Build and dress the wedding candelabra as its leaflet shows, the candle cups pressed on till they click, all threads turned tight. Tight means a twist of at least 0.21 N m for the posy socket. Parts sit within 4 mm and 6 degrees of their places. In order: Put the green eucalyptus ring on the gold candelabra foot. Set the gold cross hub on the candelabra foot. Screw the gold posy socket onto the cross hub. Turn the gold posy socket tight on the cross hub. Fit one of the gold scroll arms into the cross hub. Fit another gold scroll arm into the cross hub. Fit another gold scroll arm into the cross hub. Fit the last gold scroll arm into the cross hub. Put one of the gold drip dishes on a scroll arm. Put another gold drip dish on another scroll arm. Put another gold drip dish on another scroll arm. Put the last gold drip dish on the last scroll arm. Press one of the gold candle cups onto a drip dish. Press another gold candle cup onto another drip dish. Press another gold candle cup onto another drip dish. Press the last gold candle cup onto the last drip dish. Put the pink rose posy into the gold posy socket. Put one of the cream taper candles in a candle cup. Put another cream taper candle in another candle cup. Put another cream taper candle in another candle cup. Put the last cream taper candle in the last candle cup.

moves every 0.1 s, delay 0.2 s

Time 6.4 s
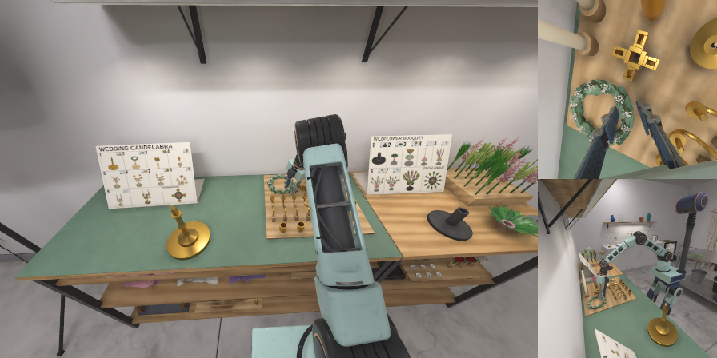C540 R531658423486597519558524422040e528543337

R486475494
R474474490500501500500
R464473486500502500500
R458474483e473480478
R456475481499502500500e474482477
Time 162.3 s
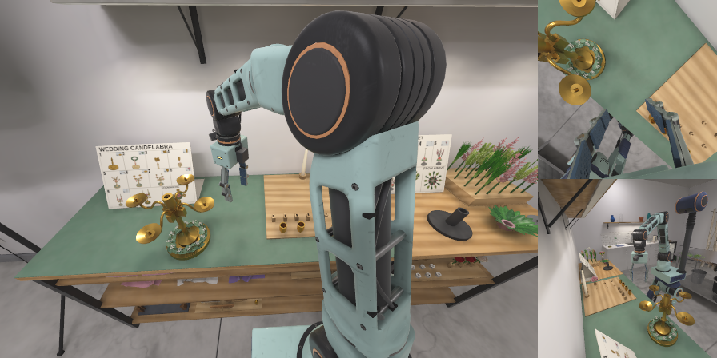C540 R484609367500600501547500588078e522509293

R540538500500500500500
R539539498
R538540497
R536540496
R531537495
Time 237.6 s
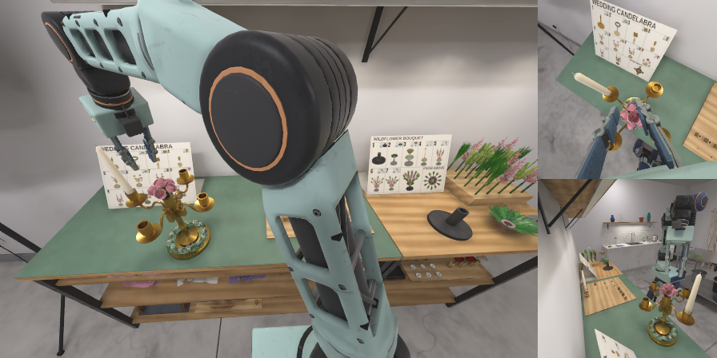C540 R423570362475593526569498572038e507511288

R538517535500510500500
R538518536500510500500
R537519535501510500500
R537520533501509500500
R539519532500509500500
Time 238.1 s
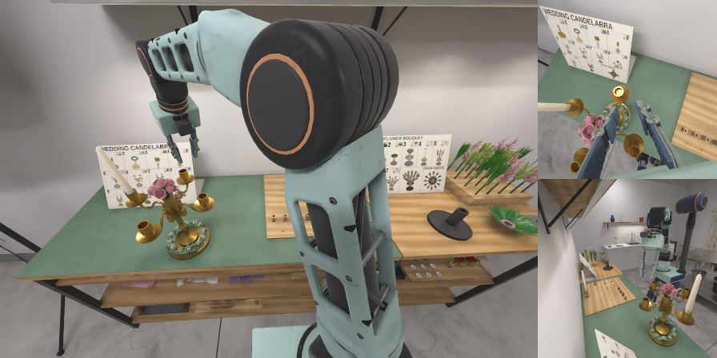C540 R444579381480593531581498558038e513510291

R539519532500510500500
R540519531501510500500
R541520530501510500500
R542520530501510500500
R540519529501510500500
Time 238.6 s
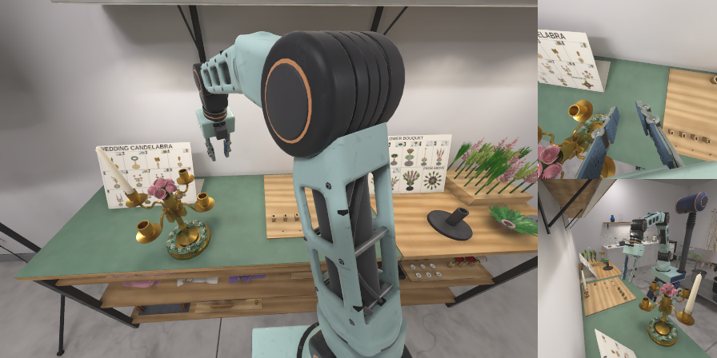C540 R466590398485593534591499542038e516511297

R541519527501510500500
R542519526500510500500
R544519526501510500500
R544520525501510500500
R543519523501510501500
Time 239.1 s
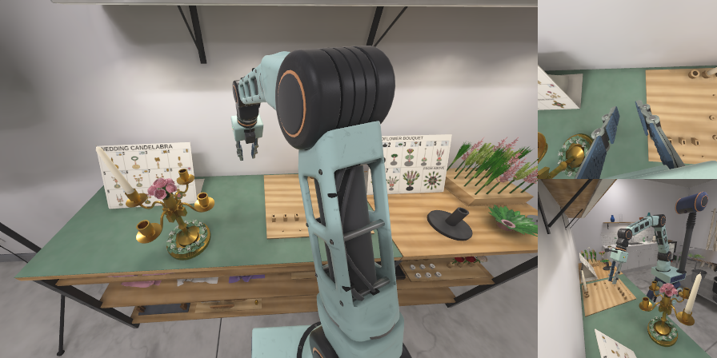C540 R487600412491593537596499526038e519515305

R545519524501510500500
R546520523501510500500
R546520522501510500500
R547519521501510500500
R547519520501510500500
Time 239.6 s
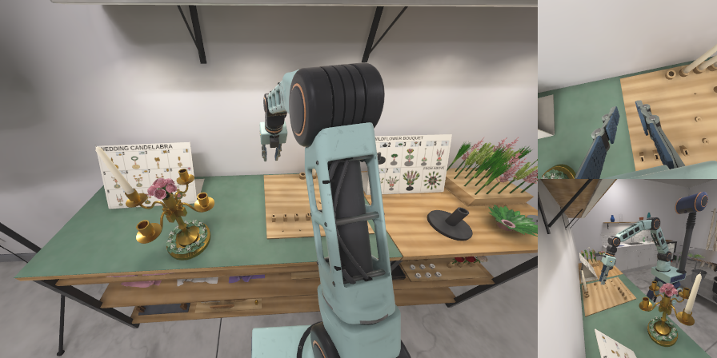C540 R511611424498592539600499508038e523520314

R546520518501510500500
R547520517501510500500
R548519517501510500500
R547518516501509500500
R548519515501509500500
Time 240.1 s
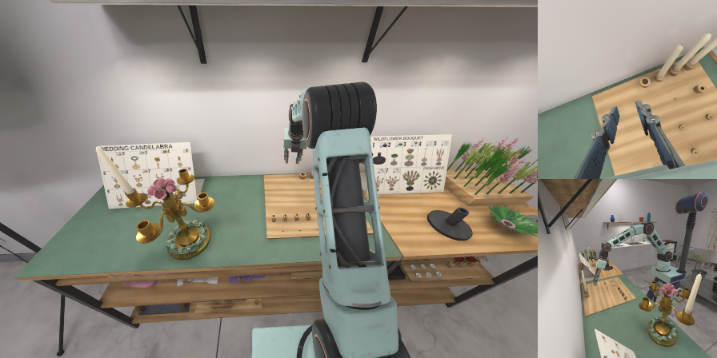C540 R539622435505592539599500487038e530527324

R547519513501509500500
R542517511501509500500
R534513509501507500500
R523508506501505500500
R514505503
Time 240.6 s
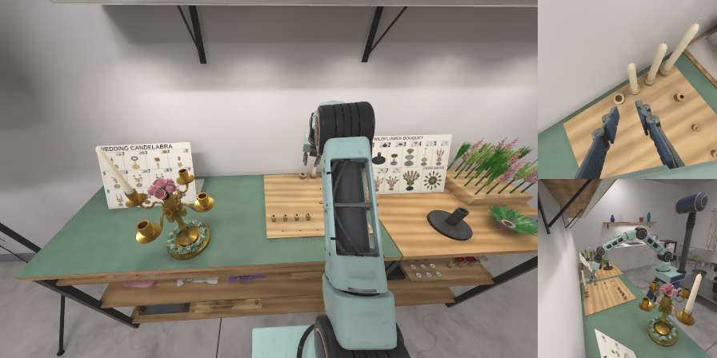C540 R561631441511592539596500472038e537537332

R507503501500501499500
R503502501
R501500501
hold
hold
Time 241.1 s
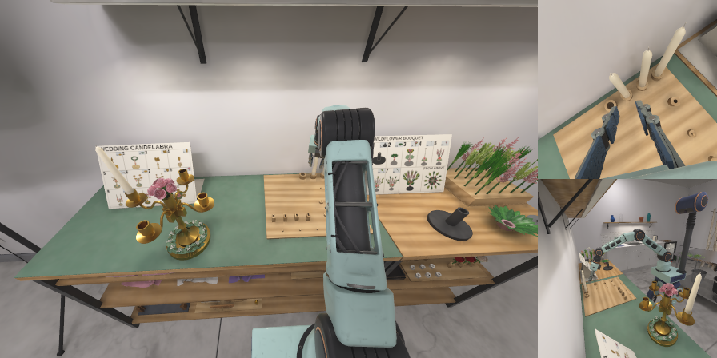C540 R564632442512591539596500471038e539539334

hold
R501503506
R503507513
R505511516
R506511517
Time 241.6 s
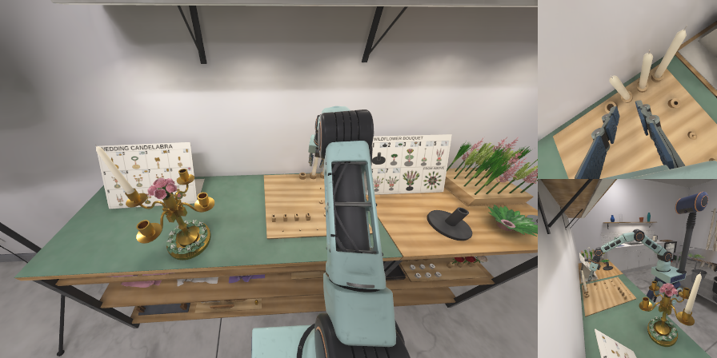C540 R565634445512591539596500471038e539542336

R506510516
R505509516
R504508515
R503507512
R502504507
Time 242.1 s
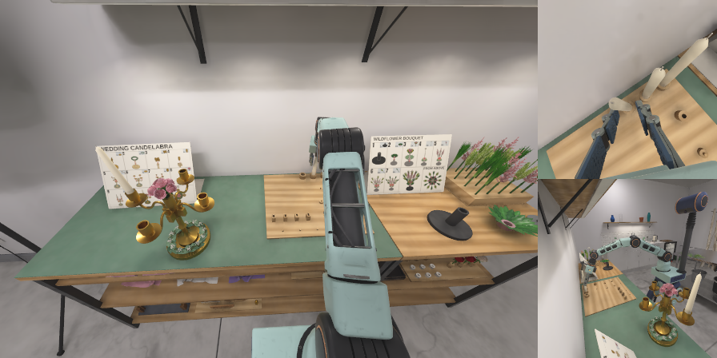C540 R568639454512592538596500471038e542554343

hold
R500500500
hold
R500500500500501500470
hold
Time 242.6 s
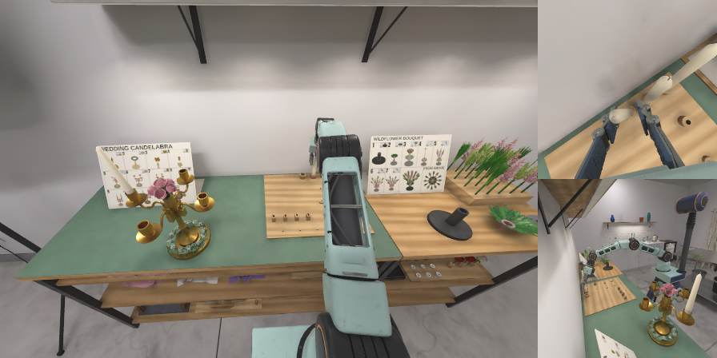C540 R568640455512591539596500471038e543557344

hold
hold
hold
hold
R500499500
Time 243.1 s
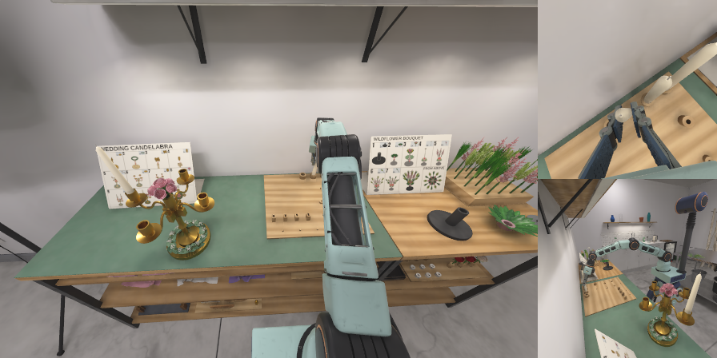C540 R568640455512591539595500470018e543557344

R500492500
R499483500
R495475498500499500500
R489473495500497500500
R475474488500495501500
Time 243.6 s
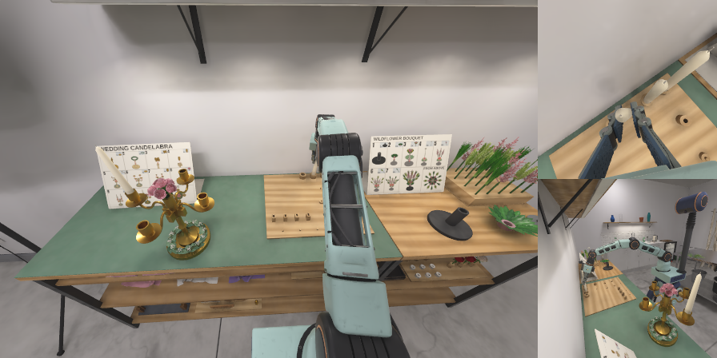C540 R568633455512591539596500471018e542554343

R463474482500492501500
R456476479500491500500e479465479
R455478478499491500500
R454479479499491500500
R454479478499491500500
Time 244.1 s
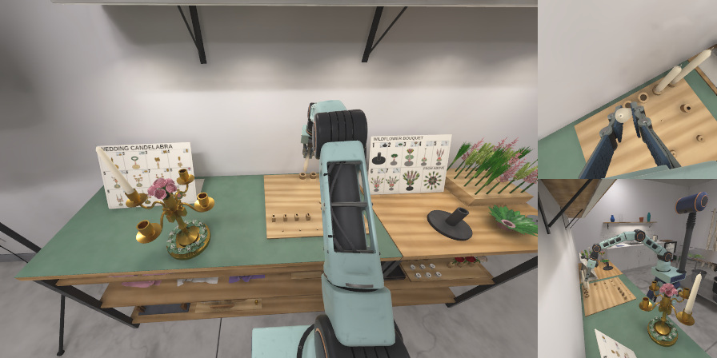C540 R549620446506591541599501484018e534536332

R455480478499491501500
R455481478499491501500
R455481479499491500500
R454481479499491500500
R453480478499491501500
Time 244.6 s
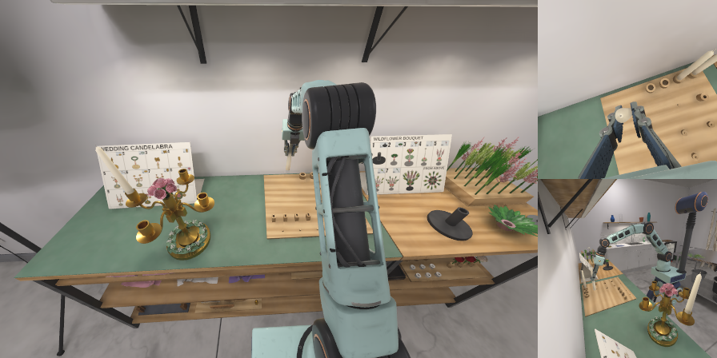C540 R521608433498591541600501503018e527524320

R455480477499491501500
R455480478499490500500
R454481479499490500500
R454480478499491501500
R455480478500491501500
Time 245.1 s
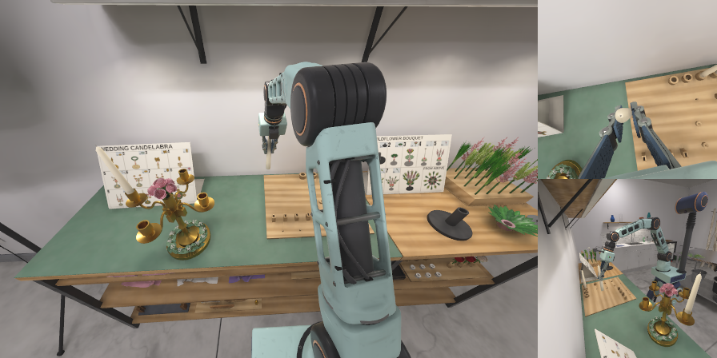C540 R498598422491592539598501519018e522517310

R455480478500491500500
R454481478499491500500
R454481478499491501500
R455481479500491501500
R455480478500490500500
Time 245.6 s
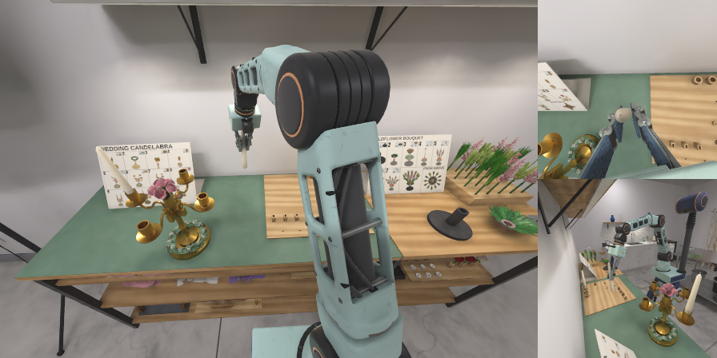C540 R474588410484592536594502535018e517514303

R454480477499490500500
R454480478499491501500
R454481479500491501500
R454482478500491500500
R455483478500491500500
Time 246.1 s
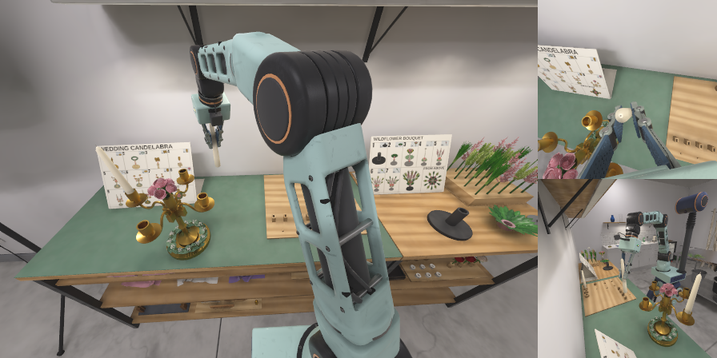C540 R448577398478592533586502551018e511515301

R458486480500491501500
R462490482499492501500
R472496486499494501500
R481500492500496501500
R491503496
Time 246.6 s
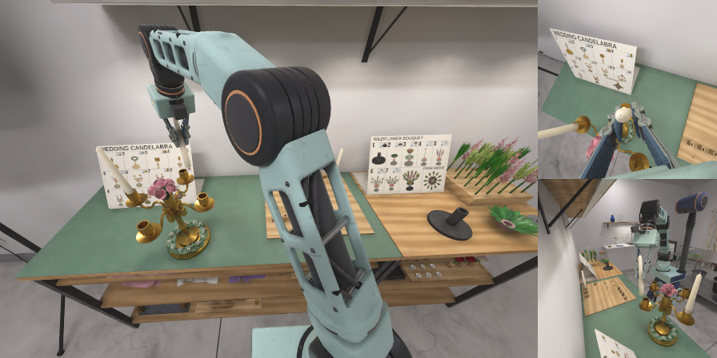C540 R427571387473592528577503564018e504518302

R497503498
hold
R500500500
hold
hold
R499501500500500498500
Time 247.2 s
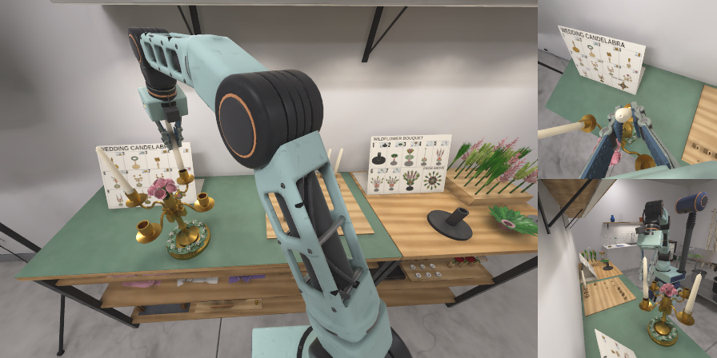C540 R425572387472592528576503565018e503519302

R498503499500500496500
R497507499501500496500
R498510499501499497500
R499509499
R500507500
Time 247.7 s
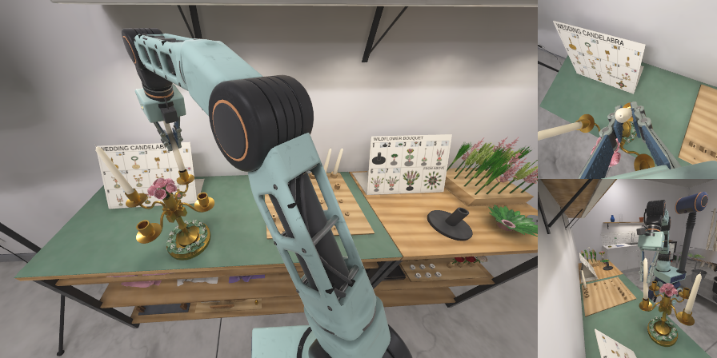C540 R424574386476593529576499565018e500520303

R500503500
hold
hold
R500506500
R500512499
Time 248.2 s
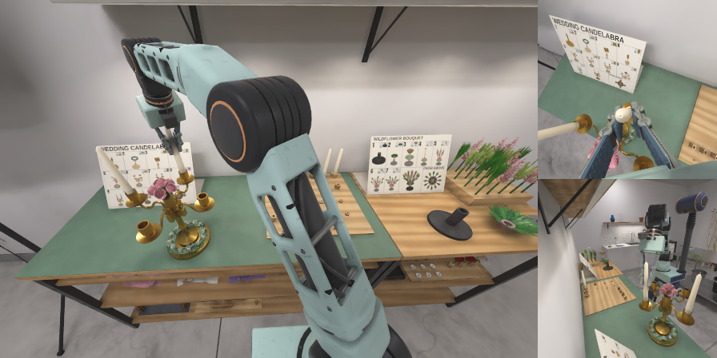C540 R424576386477593529576499565018e500520303

R500513499
R500509499
R501505500
hold
hold
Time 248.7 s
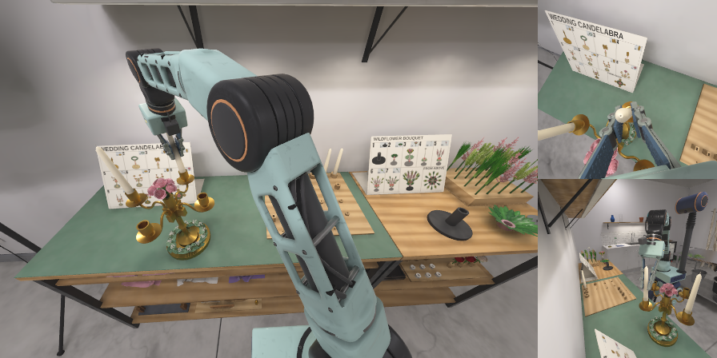C540 R424581386477593529576499565018e501519302

hold
R500502500500500499520
hold
hold
hold
hold
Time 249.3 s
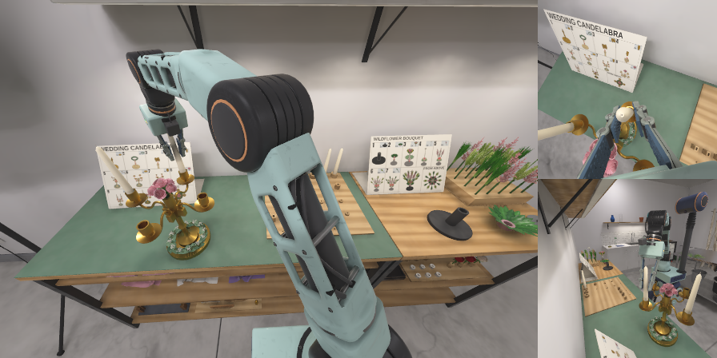C540 R424581386477593529576498565037e500520302

hold
R502498497
R507494491
R516488485500501501500
R526484480500502500500
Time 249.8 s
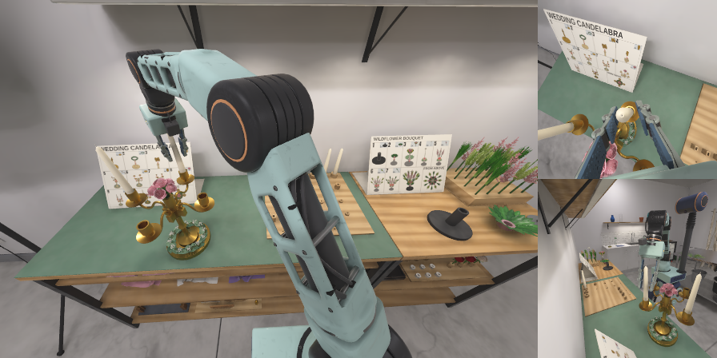C540 R425580384477593529576498565038e502518300

R536490487500505500500
R543503502500509500500
R547514516500511501500
R548518521500512501500
R547517521501512500500
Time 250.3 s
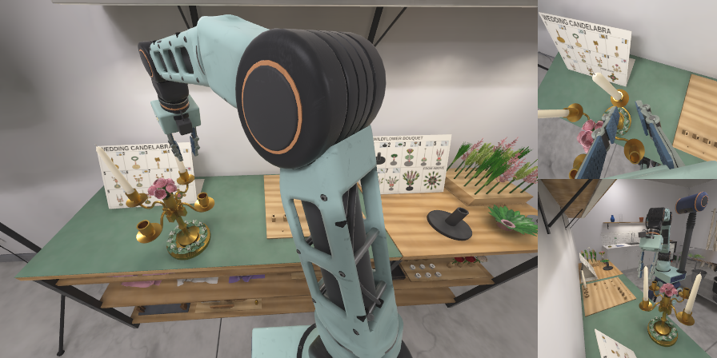C540 R445579382479592532583499555038e514509291

R545517521501513500500
R545519522501513500500
R546519523501512500500
R546518522501512500500
R545518522501513500500
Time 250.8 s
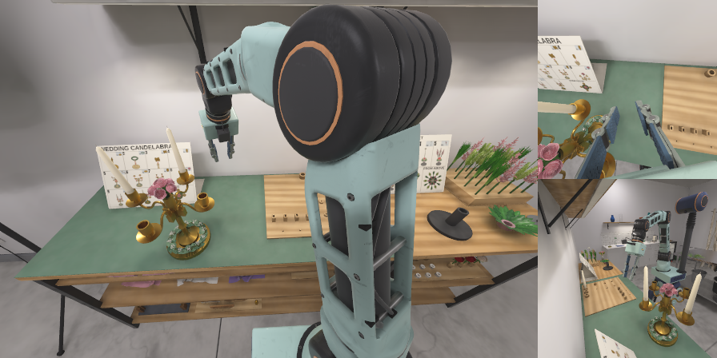C540 R470589394487592538594499535038e519508291

R545519522502513500500
R544519522502512500500
R546519522501512500500
R546518523501513500500
R546519522502513500500
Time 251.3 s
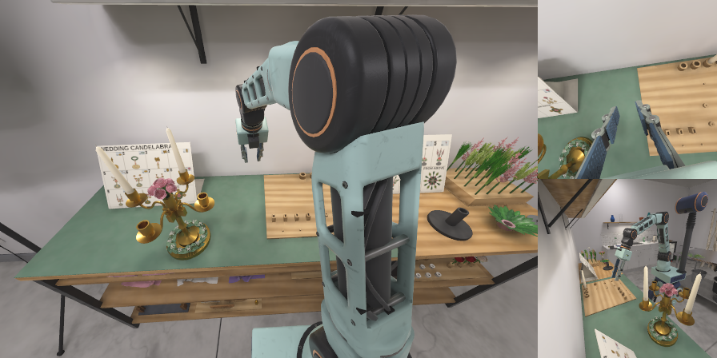C540 R495599406496591542599499512038e521510296

R546518522502513500500
R544518522502512500500
R545518522502512500500
R546519522502512500500
R545518522502512499500e499514522
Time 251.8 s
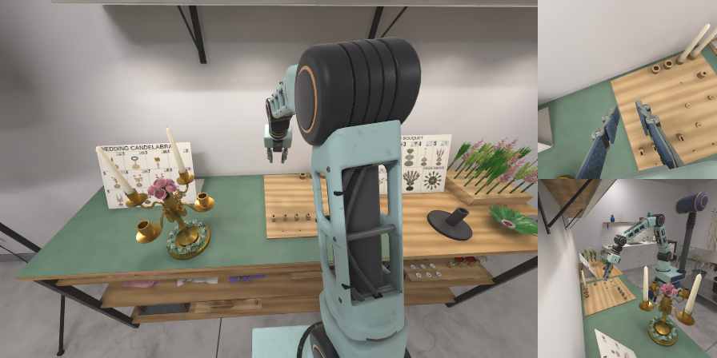C540 R517608417504590544600500490038e523514306

R544518522501512499500e499516523
R544518522502512499500
R547519522502513499500
R545519522502513500500
R544518522502512500500
